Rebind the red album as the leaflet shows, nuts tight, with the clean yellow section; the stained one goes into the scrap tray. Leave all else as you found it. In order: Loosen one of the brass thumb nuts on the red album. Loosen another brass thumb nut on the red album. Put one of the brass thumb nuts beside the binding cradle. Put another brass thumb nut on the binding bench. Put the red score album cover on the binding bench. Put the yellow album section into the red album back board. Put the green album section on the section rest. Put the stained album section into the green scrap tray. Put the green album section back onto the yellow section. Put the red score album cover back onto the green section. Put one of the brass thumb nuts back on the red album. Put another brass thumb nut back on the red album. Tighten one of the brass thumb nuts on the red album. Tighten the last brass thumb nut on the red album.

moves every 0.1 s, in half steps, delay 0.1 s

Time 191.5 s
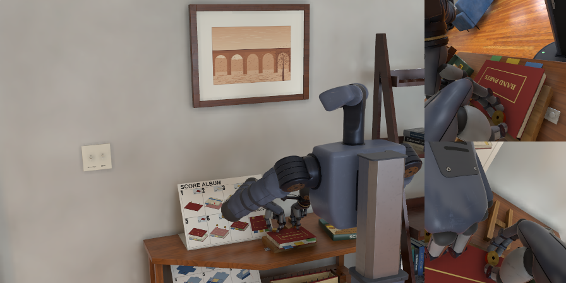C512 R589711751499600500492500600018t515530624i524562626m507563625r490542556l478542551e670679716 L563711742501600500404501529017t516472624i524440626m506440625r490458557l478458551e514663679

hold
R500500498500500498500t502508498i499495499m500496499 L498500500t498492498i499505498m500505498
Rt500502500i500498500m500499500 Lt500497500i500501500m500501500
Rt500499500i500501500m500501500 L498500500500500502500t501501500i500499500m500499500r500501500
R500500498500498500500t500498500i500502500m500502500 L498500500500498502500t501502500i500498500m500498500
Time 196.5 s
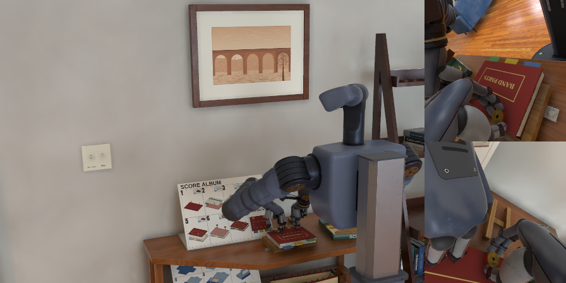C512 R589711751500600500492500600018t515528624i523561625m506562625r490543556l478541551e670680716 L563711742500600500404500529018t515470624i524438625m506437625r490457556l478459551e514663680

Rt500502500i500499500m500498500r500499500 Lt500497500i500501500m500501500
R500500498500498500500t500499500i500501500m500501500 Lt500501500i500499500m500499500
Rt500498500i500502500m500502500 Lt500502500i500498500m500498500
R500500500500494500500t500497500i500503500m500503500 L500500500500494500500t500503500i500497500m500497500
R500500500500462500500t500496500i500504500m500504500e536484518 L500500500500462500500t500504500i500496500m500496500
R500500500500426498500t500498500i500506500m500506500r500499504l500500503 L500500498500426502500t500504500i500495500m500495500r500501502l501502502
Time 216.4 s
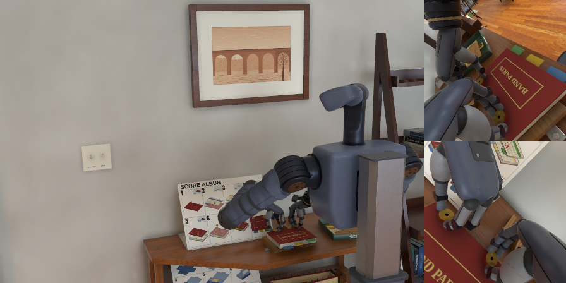C512 R589711751499600500459499591017t514529624i524562626m506561625r490541557l478541552e682674720 L563711742500600500400500497017t516472624i524439625m507441625r491460557l479460552e510667669

R498500498500552498500 L496498501498552500500
Rt504513497r499501499 L496500501498516500500
R497498496500504498500 Lr500498499l500499499
hold
R498500498 L498500500
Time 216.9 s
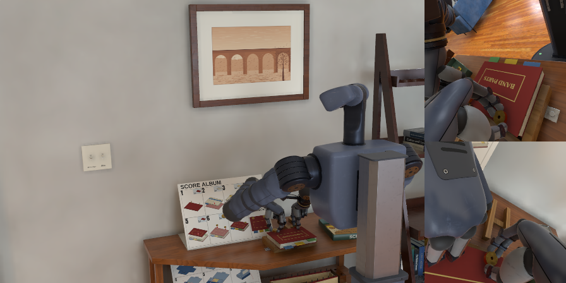C512 R589711751499600501493499600017t514530624i524562626m506561625r490543556l478542551e670679716 L563710742500600500405500530017t516472624i524438626m507440626r490457556l478458551e515664679

Rt502507498i499496499m500497499 Lt499495499i499504499m500504499
R498500498500498498500t500501500i500499500m500499500 Lt500499500i500501500m500501500r500501500
Rt500499500i500501500m500501500 Lt500501500i500499500m500499500
R498498498500498498500t500498500i500503500m500503500 L498498500500498500500t500502500i500498500m500498500
R498498498498482498500t501497500i500504500m500504500 L498498500500482500500t500504500i500497500m500497500
R500498498498448498500t501495500i500507500m500506500r500499501l500499501e549478521 L498500498500448500500t500506500i500493500m500492500r500500502l500501501
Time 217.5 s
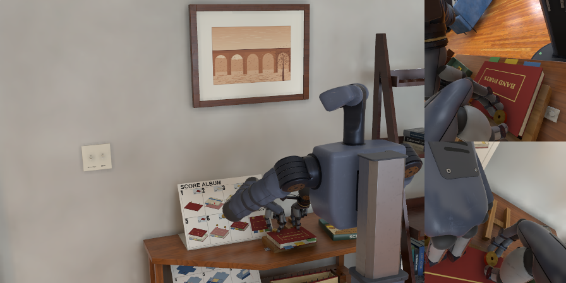C512 R588710751500600501490499599022t514527624i524565626m506564625r490543556l478542551e671679716 L563710742500600500404500527022t517474624i524436626m507438626r490458556l478458551e514664678

R502500500500416498500t501497500i500505500m500506500r500499502 L500500498500416500500t499502500m500491499r500501504l501502505
R502500500500398500500m500504500r500498506l501498505 L502500498500400500500i499497499m500494499r500501507l500501503
R502500500498392500500r500499504l501499503 L502498500500394500500m500498499l501502505e478530423
R502500500498396500500i500499500l501499506 L500498500502396500500r500501504l501501504
R502500502498400500500i500499499r500500502 L500500500502400500500m500501500r500500502
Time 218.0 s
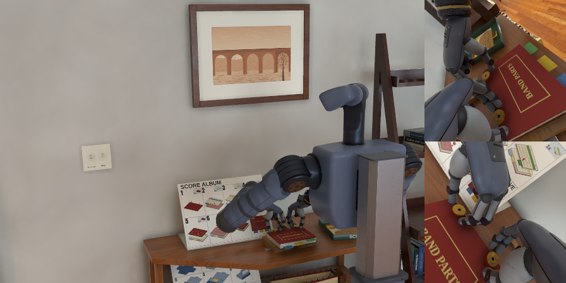C512 R588710750501600500425501566031t515524624i524571626m506570625r490541561l478540555e686670724 L563710742500600499410499455031t516477624i524430625m507429625r490459562l478460555e508669663

R502500502498406502500l500499504e512438541 L500500500502408500500r500500502l500500502
R500500502498412502500r500500502l500500502 L502498500500412500500r500500502l500500502e540544472
R501498504498416502500r500500502 L502500502500414500500
R500498502498414500500r500500502 L502502502500414502500
R500500500498410500500r500500502 L500500500500410502500
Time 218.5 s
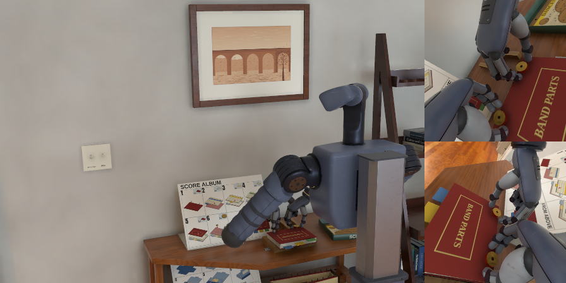C512 R589710751501600501402501478031t515524624i524570625m506570625r490540564l478539560e685655734 L563710742501600500484500401031t516476624i523430625m507430625r490460566l479461560e518682652

R500500500498402500500 L500500500500402502500
R500498500498402500500 L502500500498402502500
R498498500500436500500 L504500499498436502500
hold
R502500498
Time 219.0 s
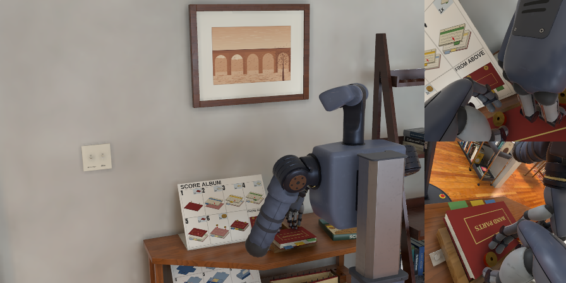C512 R588710751500600500441500419031t515524624i524570625m506570625r490540566l478539560e669653737 L563710742501600501553500415031t516476624i523430625m507430625r490460566l479461560e536690656

R502498498500500500500
hold
L500500500
Rt500504500i500497500m500496500 Lt499496500i500503500m500504500
R500502500t500505500i500496500m500495500 L500502498t499495500m500505500
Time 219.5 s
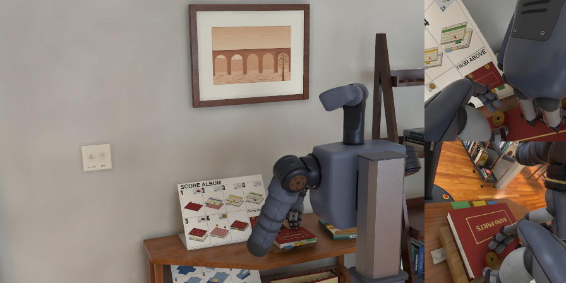C512 R589710750500600500442500419031t515524624i524569625m506570625r490540566l478539560e669653737 L563710742500600500554500416031t516476624i523430625m507430625r490460566l479461560e536690656

R500504500t500505500m500495500 Lt500495500i500504500m500505500
R500502500500502498500t500505500i500496500m500495500 L500502500t500501500i500504500m500505500
Rt500499500i500496500m500495500 L500502502500502500500t500501500m500505500
R500500500500504500500t500499500m500497500 L500500500500504500500i500504500m500505500
R500500500500506500500m500500499 L500500500500506500500m500499500
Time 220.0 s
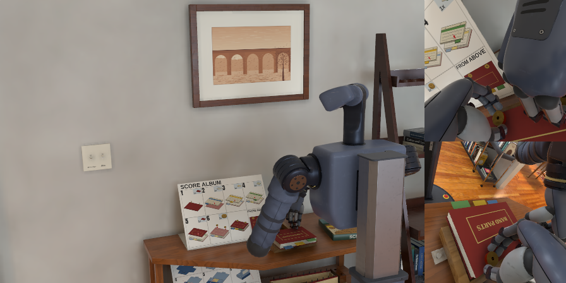C512 R589711751501600500441500419021t515528625i524564625m506564626r490540566l478539560e669653737 L563710742500600500553500415022t515474625i523436625m507437625r490460566l479461560e536690656

R500500500500510500500t500507499i499500500m500498499 L500500500500510500500i500504501
R500500500500518502500t501512497i499497499m500495498r500500498l501500498 L500500500500518500500i500504500
R500500500500540500500t501512497i499496499m500494498r500500497e542504496 L500500500500540500500t500496499i500500499m500502499
R500500500500562500500t501509498i500497499l501500497 L500500498500562500500t500492499i500501499m499504499r500500499l500500499
R500500500500580500500r500500497 L500500498500580500500t501491498i500502499m499505499r500500497l500500497e418462485
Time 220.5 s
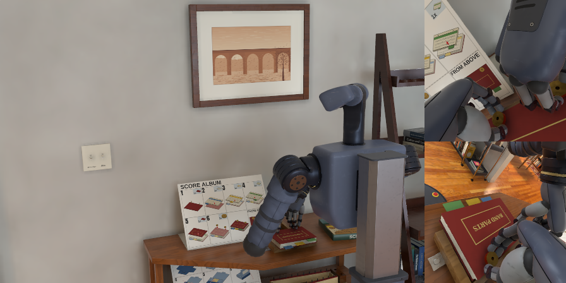C512 R589711751501600500423500436018t515530624i523563625m506563625r490540563l479539558e677654736 L563711742499600500531500405020t515473624i524439625m507437625r490460566l479461560e527687653

R500500498500590500500t501509498i500496499r500500497l501500498 L500498500500592498500t500491498i499504499m500505499l501500497
R500500498500592502500t502510498m500494498l501500498e555532469 L498498500500594498500t499490497i499505498m500505498r500500497
R500500500500590502500t502511497i499495499r500501497l500500498e538546462 L498500500500590498500t499490497r500500497l501499498
R500500500500590500500t502512497m500493498l500500498 L498498500500588498500t499489497i499505498m500506497l500500498
R500500498502592500500m500493497r500501497l500500498 L498498500500592498500i499505499r500500497l500500498
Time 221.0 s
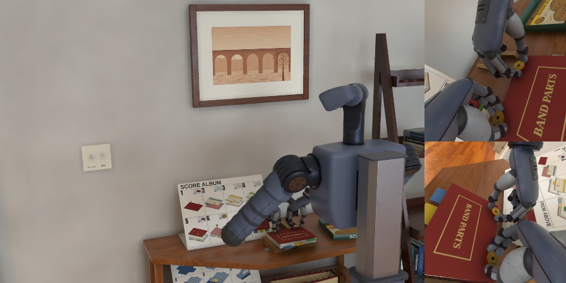C512 R589711751500600500401500513018t514530624i524562625m506563626r490541559l479540554e690662729 L563711742499600499451499413017t516471624i524439625m506439625r490460562l479460556e508674656

R500500500502596500500t503511497l500501498 L496500501502596498500r500500497l500500498e486466543
R500500500500602500500r500501498l500501498 L496498503502600498500t498489497l500499498
R500500500500608498500 L498498502500606498500r500499498l500499498
R498500500502610498500 L498500502500610500500
R498500500502606498500i499495498m499493497r500501499l500501499 L498498502500606500500
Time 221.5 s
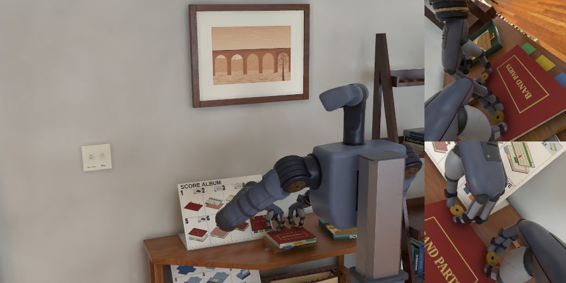C512 R589711751499600499452500588018t515530624i524563625m507563625r490542557l478540552e678677719 L563711742500600500401500488017t516471624i524439625m506438625r490459558l479459553e510665672

R500500500502570498500 L498498502500570498500r499499499l500499499
R500500498502528498500 L500498502498528498500
hold
Lr500499499
hold
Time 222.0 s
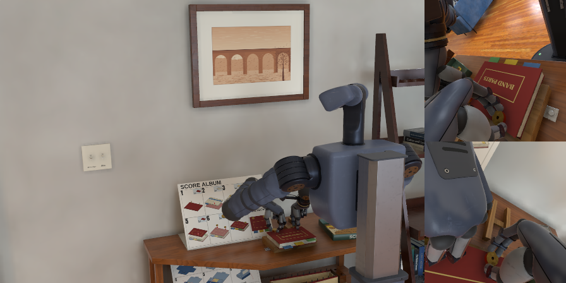C512 R589711751500600501492499600017t515530624i524563625m506563625r490543556l478541551e670680715 L563711742501600500405501530017t516471624i524439625m506438625r490458557l478458552e514663680

hold
R500498498
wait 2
Rt501506498i500497499m500496498 Lt499494499i500503499m500504499
R500498498t500501500i500499500m500499500 Lt500499500i500501500m500501500
R500498498498498500500t500499500i500501500m500501500 L500498500502498502500t500501500i500499500m500499500
R500496498498490500500t500497500i500503500m500502500 L500496500500490502500t500502500i500497500m500497500
R500498498500458500500t500496500i500504500m500503500 L500498498500460500500t500503500i500496500m500496500
R500498500500424500500t500495500i500505500m500505499r500499502l500499501e569470530 L500500498500424500500t500505500i500493500m500494500r500501502l500501501
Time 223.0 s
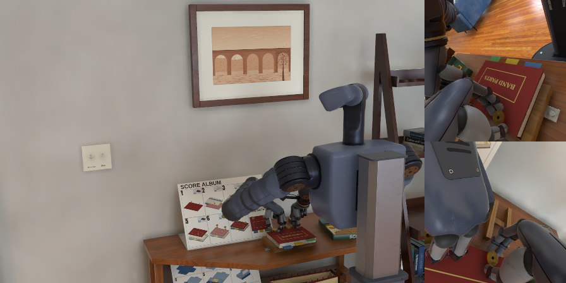C512 R589710750500600500489500599021t515529624i524565625m506565626r490543556l478541551e670680715 L563710742500600500404500527021t516473624i524437625m507436625r490458556l478458551e514663679

R502500500500404500500i500503500r500499504l500499504 L500500498500402500500t500503500
R502498500500394500500i500502500l500499503 L500500498500394500500t499501500r500501506l501502505
R502500500500394500500r500499506l501499505 L500500498502396500500r500501504l500501504
R502500502498398502500l501500503 L502500500502400500500l500501503e512546435
R503500504498404502500r499500503l500501503 L502500500502404500500r500500502l500500502
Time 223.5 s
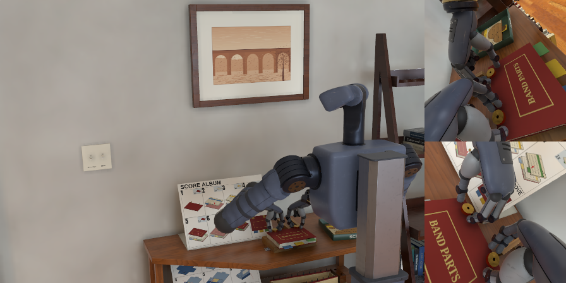C512 R588710750501600500417501556031t515524624i524569625m506570625r490541561l478540555e687669724 L563710742499600499417499444031t515477624i524430626m507431625r490459561l478460556e506669661

R503498506498410502500r500500502l500500502e499442541 L502500500502408500500r500500502e544552463
R503498504498412502500r500500502 L500500500500410500500r500500502l501500502
R501498504500410500500 L500502500500410500500r500500502
R500498502500408500500r500499501l500499501 L500500500500408502500r500500502l500500502
R500498502498402500500 L500500500500400502500r500500502
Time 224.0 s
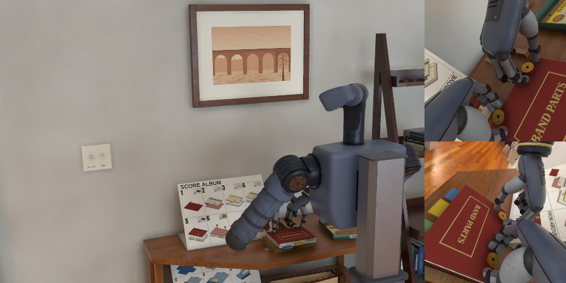C512 R589710750501600501404501472031t514524624i524570625m506570625r490541565l478540558e685656734 L563710742501600500489500401031t515476624i524430626m507430625r490460564l479461558e518683652

R500500500498398500500r500500501l501500501 L502500500498398502500l500500501
R500498500498432500500 L502500500498432502500
R500498500500474500500 L502500500498474502500
hold
hold
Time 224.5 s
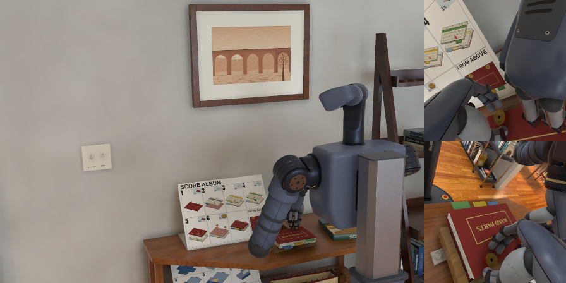C512 R589710750500600500442500418031t514524624i524570625m506570625r490540566l479539560e669653737 L563710742501600500554500416031t515476624i524430626m507430625r490460566l478461560e537691656

hold
hold
R500502502
R500502502
hold
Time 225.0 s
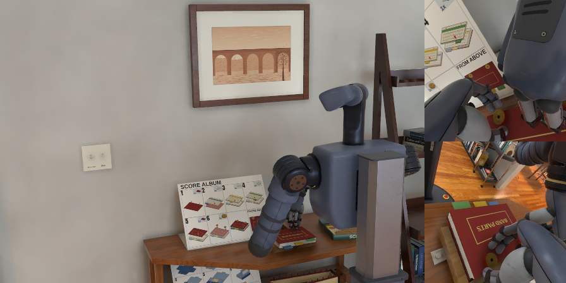C512 R589710751500600500442500419031t514524624i524570625m506570625r490540566l479539560e669653737 L563710742500600500554500416031t515476624i524430626m507430625r490460566l478461560e537691656

hold
Rt501505500i500496500m500496500 L500502500t500495500i500506500m500505500
R500502500
R500502500500502500500t500505500i500495500m500496500 L500502498500502500500t500495500i500506500m500505500
Rt500501500i500495500m500496500 Lt500495500i500506500m500505500
R500500500500504500500t500499500i500495500m500496500 L500500500500504500500i500501500m500506500
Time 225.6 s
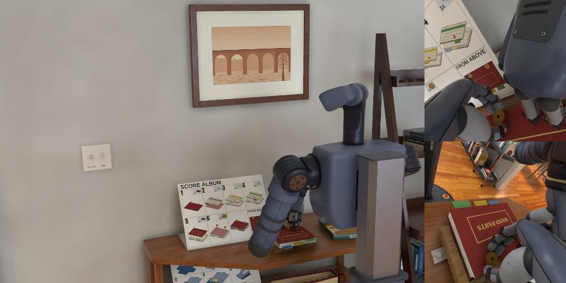C512 R589711751500600500441500419023t515527624i524565625m506566625r490540566l479539560e669653737 L563710742500600500553500415021t515472624i524435626m507435625r490460566l478461560e537691656

R500500500500506500500i500495500m500496500 L500500500500506500500t500498499i499503499m500502499
R500500500500510500500i500499500m500496500 L502500498500510500500t501493498i499504498m500503498r500500498l501500498
R502500500500518500500i499501500m500496500 L502500498500518500500t501489497i499506498m499504497r500500497
R502500500500540500500t500502500i499498500m501500500 L500500500500540500500t501492498i499505499m499504498r500500497l501500497
R500500502500562500500t501507499i499495499m500498499r500500499l500500499e560506493 L500500500500562500500i499506498r500500497e432476484
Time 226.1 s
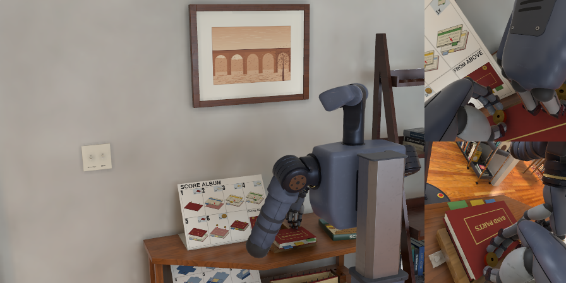C512 R589711750500600500435500424021t515526625i524562626m506562626r490540566l479539560e671654736 L563710742500600500546500411018t515470624i524436625m506437625r490460564l479461558e535690655

R502500502500580500500t501512497i499493498m500496497r500500497l500500497 L500500500500580500500t500491497r500500497l500500498
R500500502500592500500t501513497i499493498m499493497 L500500500500592498500t499490497i499507498m500505498r500500497l500500498
R500500500500594502500t502511497r500500497l501500497e555536467 L500500500500592498500r500500497l500500498
R500500500502590502500i499493498r500500497e537548461 L500500500500590498500l500499498
R502500500500590500500r500500497l500500498 L500498498500590498500r500499497l500499498
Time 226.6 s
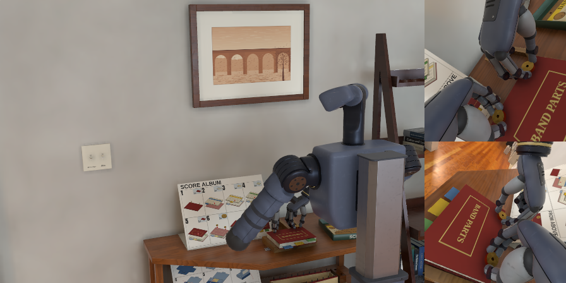C512 R589711751500600500400500497017t514529624i524560626m506562625r490540563l479540556e689661730 L563711742499600499466499406017t516469624i524437625m506437625r490460560l479461554e512677654

R502500500500592500500r500500497l500500498 L500500500500592498500
R500500500502594500500 L500500500500594498500l500499498
R500500500502600500500r500501497l500501498 L500500500500600498500r499499498e503472558
R500500500500608500500 L500500500500608498500
R500500500500612500500 L500500500500610498500
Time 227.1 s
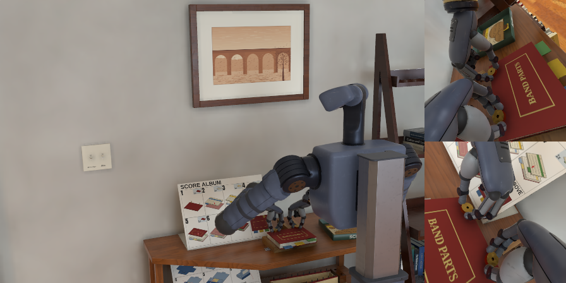C512 R589711751500600500435500576017t514529624i524560626m506562625r490541558l479540553e683675720 L563711742499600500405499469017t515469624i524437625m506437625r490458556l478459552e509668668

R500500500502606498500r499501498l500501498 L500500500500606500500t499490497r500498499l500499499
R500498498502568498500 L500498500500570500500
R500498498502526498500
Rt503509498i498495498m500496498r500502499
R500498498500500498500 L500498500500500500500
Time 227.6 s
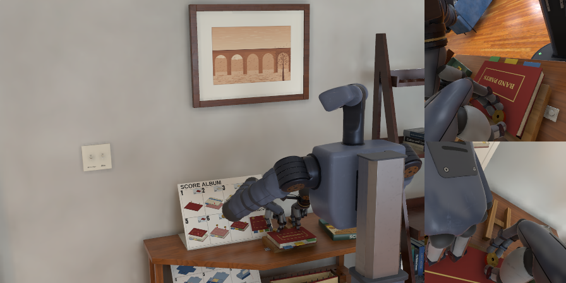C512 R589711751499600501492499600017t514529624i524560626m506561625r490542556l478541551e670681714 L563711742500600500405500530017t515470624i524437625m506437625r490457555l478458551e515663680

hold
Ri499494498
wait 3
R498498498
hold
R500498498
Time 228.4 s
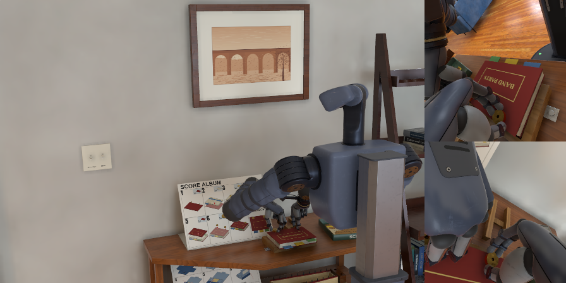C512 R589711751500600500492500600018t515529624i524560625m506562625r490543556l478541551e669681714 L563710742500600500405500530017t515470624i524437625m506437625r490457555l478458551e515663680

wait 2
Rt501505499i499497499m500498499 Lt499495499i499504499m500502499
Rt500501500i500499500m500499500 Lt500499500i500501500m500501500
R500496498500498500500t500499500i500501500m500501500 L500498498500498500500t500501500i500499500m500499500
R500496498500492500500t500497500i500502500m500502500 L500498498500490500500t500502500i500497500m500497500
R500496500500460500500t500496500i500504500m500504500 L500498500500458500500t500503500i500496500m500496500
R500498500500424500500t500495500i500508500m500506500r500499502l500499501e571470530 L500500500500424502500t500504500i500496500m500496500
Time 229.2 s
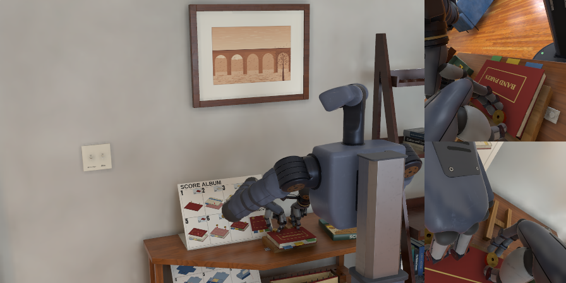C512 R588710750500600500479500598024t514526624i524563626m506565625r490543556l478541551e673680716 L563710742500600500401500516023t515473624i524434626m506434625r490457555l478458551e513665676

R502500500500402500500t501498500r500498504l500499503 L500500498500404502500t500503500i500496500r500501501l500501501
R504500499498394500500i500504500r500496505l500499503 L502498498502394500500m500498500r500503503l501503503
R502500500498394500500r500498506l501499505 L500500500502394500500t500501500r500502506l501503505
R502500502498398500500r500500504 L500500500502398500500m501499500r500501504l501501506
R502498502498404502500r500501503l500500503 L500500500502404500500r500499505l500500504e516536454
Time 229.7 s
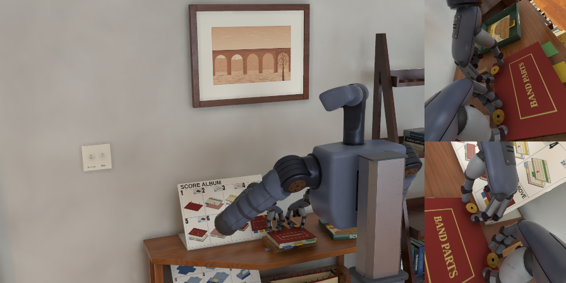C512 R589710750502600500412501548031t515523624i524570626m506570625r490540562l478540556e687669724 L563710742499600499423499436030t515475624i524430626m506431625r490459560l478461555e507669661

R500498502498408502500r500500502l500500502e499444541 L502498500502410500500r500501505l500500503
R501500504498410502500r500500502l500500502 L502500500500412500500
R501500504498410502500r500500502 L500500500500410500500r500500502l501500502
R500500502498408500500 L500500500500408502500r500500501
R500498500500402500500l501499501 L500500500500400502500
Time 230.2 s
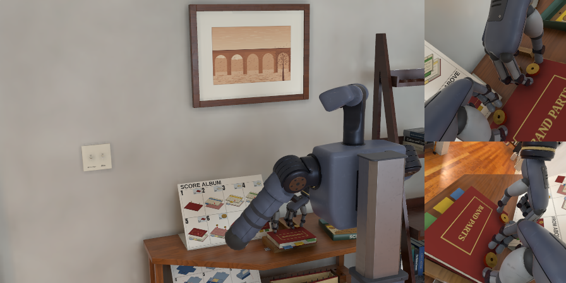C512 R589710750501600500410501456031t515523624i524570626m506570625r490540566l478540559e681656734 L563710742501600500507500400030t515476624i524430626m507430625r490460566l479461559e520684653

R500498500500400500500 L500500500500398502500
R500498500498432500500 L502500500498432502500
R500500500500474500500 L502500500498474502500
hold
hold
